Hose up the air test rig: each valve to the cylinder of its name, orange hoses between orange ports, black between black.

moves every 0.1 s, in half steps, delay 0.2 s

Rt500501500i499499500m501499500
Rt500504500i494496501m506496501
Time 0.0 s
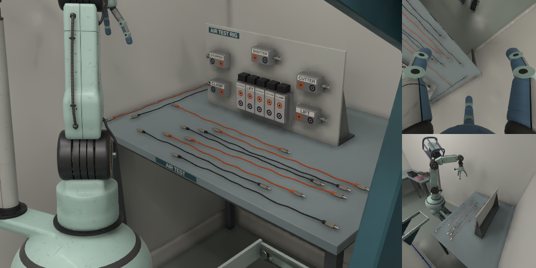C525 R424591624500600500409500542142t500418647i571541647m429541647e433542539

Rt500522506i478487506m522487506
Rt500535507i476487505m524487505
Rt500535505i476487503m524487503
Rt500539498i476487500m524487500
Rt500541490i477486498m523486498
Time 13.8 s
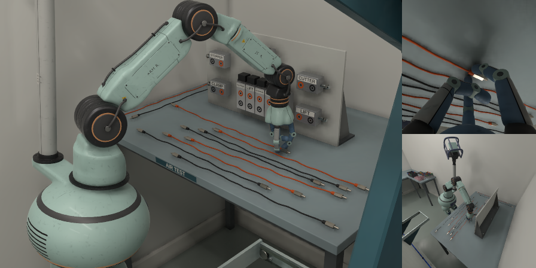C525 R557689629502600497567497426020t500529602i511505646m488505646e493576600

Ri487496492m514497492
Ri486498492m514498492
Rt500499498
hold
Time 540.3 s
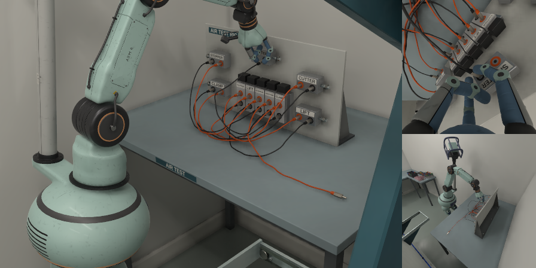C525 R543628669524591533554459574026t500528602i515509647m484509647e463551594

R484510490503520497500
R486508492504520498500
R493506496503514500500
hold
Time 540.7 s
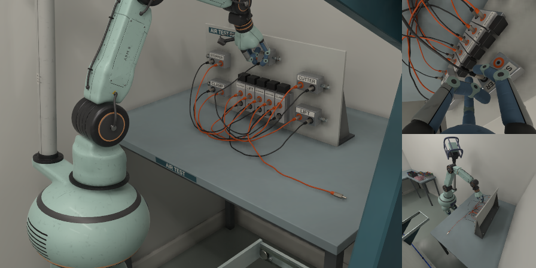C525 R540630668530590531562457565026t500528602i515509647m484509647e459549592

hold
R500500500
Ri493496500m507496500
Ri486492492m514492493
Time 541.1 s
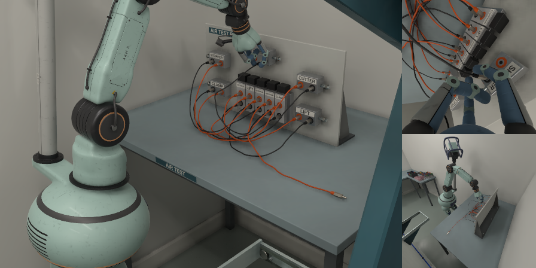C525 R540630667531590531565456562026t500528602i515509647m484509647e459549592

Ri486492492m514492492
Ri486492491m514492491
Ri486493491m514493491
Ri486494490
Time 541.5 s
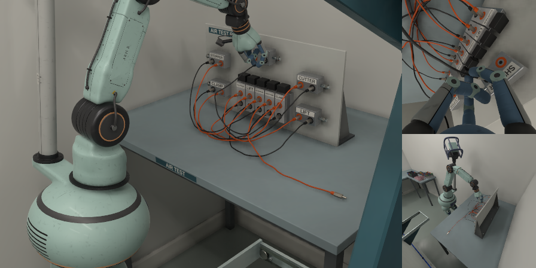C525 R540630668531590531565456562014t500528602i508503644m492504644e459549592

Rt500500498m514494491
Ri486494491
Rt500500498
Ri486495491m514494491
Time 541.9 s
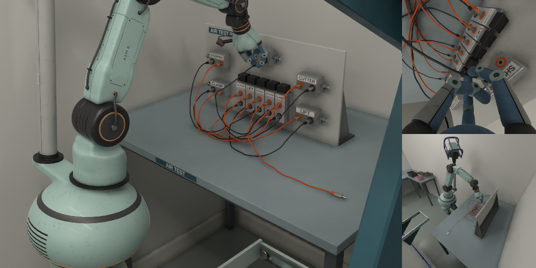C525 R540630668531590531565456562013t500528600i507501643m492502643e459549592

hold
Rt500500501i486494491
hold
Ri487498492m513497492
Rt500500502m513498493
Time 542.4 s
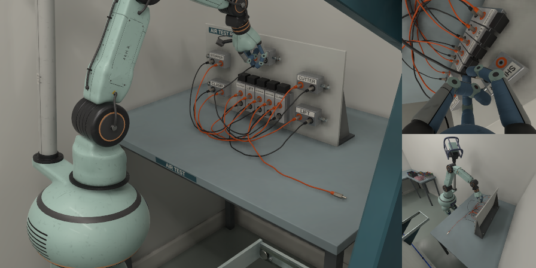C525 R539630667531590531565456562013t500528600i507498642m492498642e459549592

R503496506i488499493m512499493
R506492508t500500499m512499494
R507494510
R510496510
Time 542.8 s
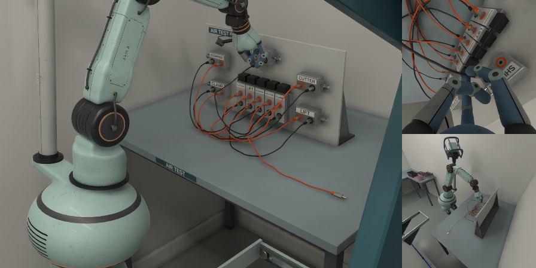C525 R540630668531590531565456562014t500528602i507497641m492497642e459549593

R512498511t500500499
R512500511
R509502511t500500501i489504496m510504497
hold
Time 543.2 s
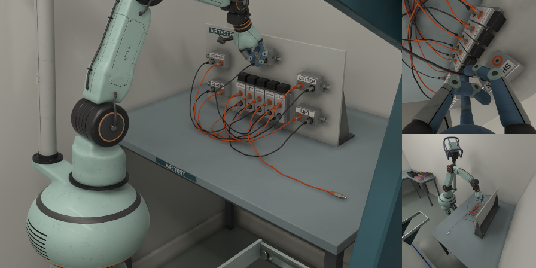C525 R541629669531590530565457563017t500528600i508492639m492493640e460550594

Rt500500502i490506498m509506499
Rm509507499
hold
R507502507500500497500
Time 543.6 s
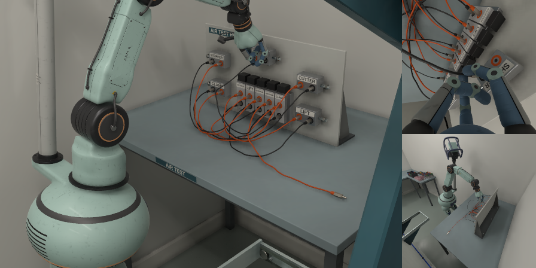C525 R541629669531590530565457563018t500528602i507491639m492492639e460550594

R503502503506500494500
R499502499511500488500
R494500492515500484500
R490500490518500481500
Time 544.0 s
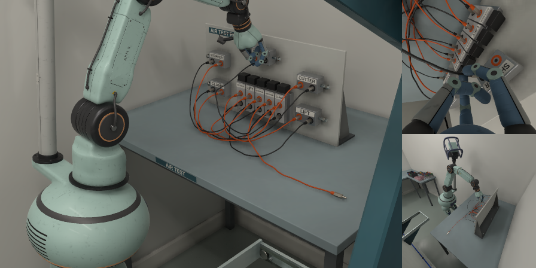C525 R541629669534588533564453561017t500528602i507492639m492493640e458548592

R490500490517500483500t500500499m510503497
R490500490514500486500i489500494m511501495
R490498490510500490500t500500501
R491498492506500494500i488499493m512499494
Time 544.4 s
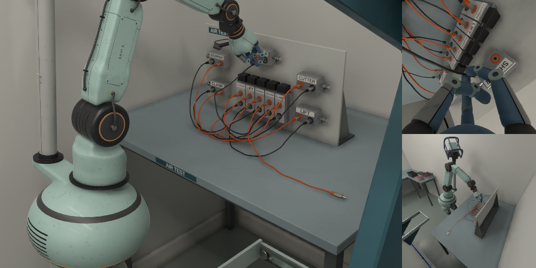C525 R539629667544579543557438555014t500528601i507498642m492498642e452545586

R496498496t500500501i487498493
Rt500500498
R500502500
hold
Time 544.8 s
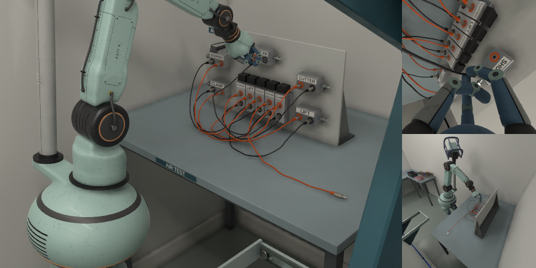C525 R538628666547575546554434552014t500528602i507498642m492498642e450544585

hold
hold
R501502501493500507500
R503504503486500514500
R506504506485500516500
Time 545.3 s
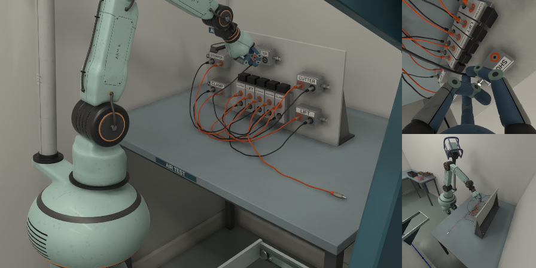C525 R538629666546577544556436554014t500528600i507498642m492498642e451544585

R506502506488500513500
R506502506493500507500
R504502504
hold
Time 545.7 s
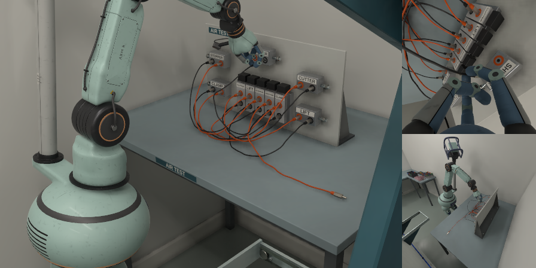C525 R539630667538585537561447559013t500528600i507498642m492498642e455546589

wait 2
R503500503
R506498506
R506498506
R506500506
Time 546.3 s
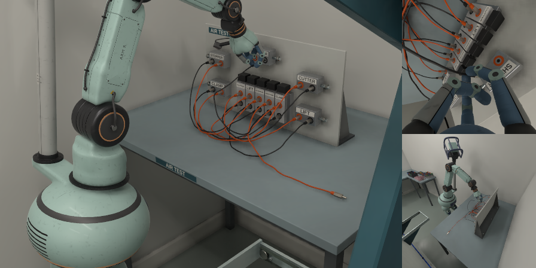C525 R539630667538585537561447559014t500528600i507498642m492498642e455547590

R506500506
R507500507
R509500508
R512500511
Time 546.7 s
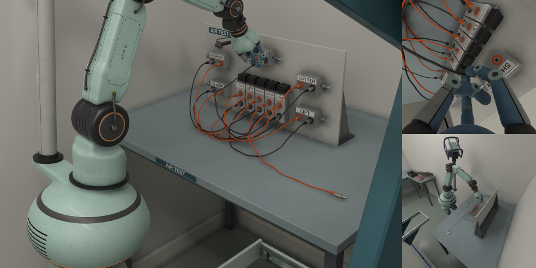C525 R540629668538585537561447559014t500528600i507496641m492496642e456547590

R512500511t500499499
R512502511
R510500510i488504496m511505497
R507500507t500500501
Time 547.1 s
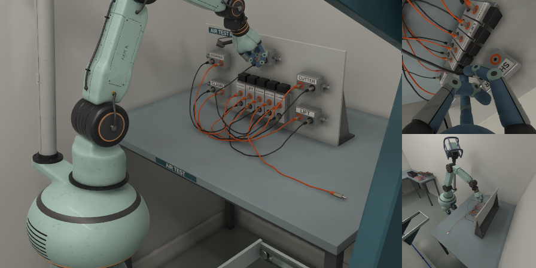C525 R542629670538585537561447559016t500528600i507493640m492493641e458548592

Ri489504496
Rt500501502m510506497
hold
R509500511
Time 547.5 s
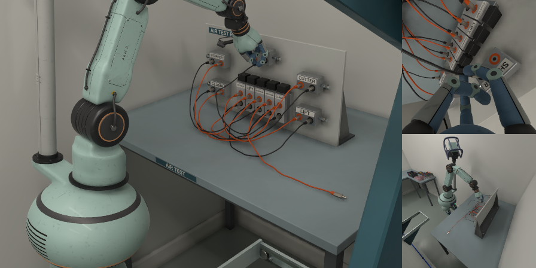C525 R542629670538585537561447559017t500528601i507492640m492493640e458548592

R513498515
R516500518
R519502518
R520500519t500499499
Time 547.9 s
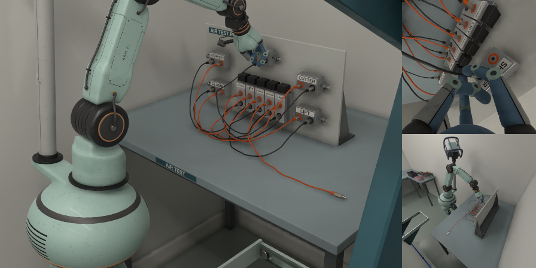C525 R543629671538585537561447559020t500528602i507489638m491490639e459549593

R520500519
hold
Rt500500501
Rt500501501
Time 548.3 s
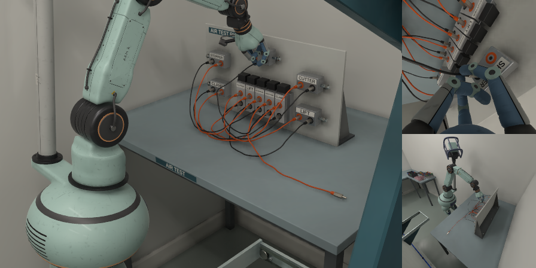C525 R544629672538585536561448559024t500527601i507486636m491486637e460550594

Rt500501502
hold
R520502517
R523502519
Rt500499497
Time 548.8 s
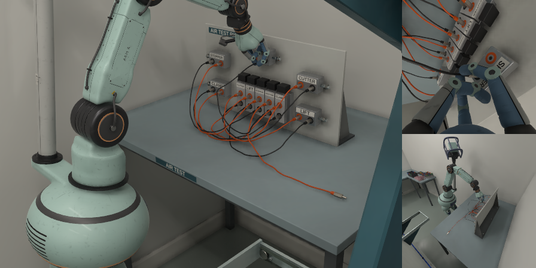C525 R544629673538585537561447559024t500528603i507486637m491487637e460550594

hold
Rt500500498
hold
R514504514t500500501
R507504507t500500502
R499504499
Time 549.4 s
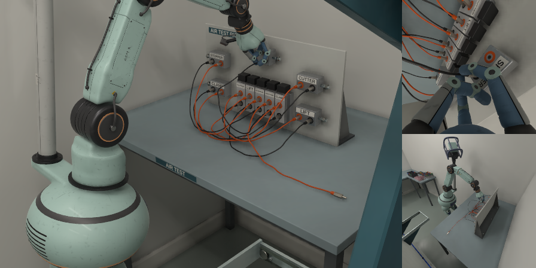C525 R545629673538585536561448559025t500528600i507485636m491485636e461550594

R494504494
R493502493t500500498
R493502493i488505496m512506497
R493502493i487502494m513503495
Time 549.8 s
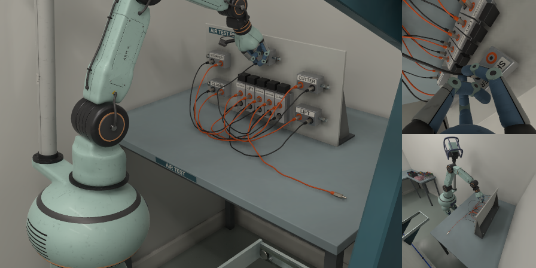C525 R543629671538585537561447559017t500528602i507492639m491493640e458549592

R496500496m514501493
Ri485498491m515499492
Rt500500501i484497490m516498491
hold
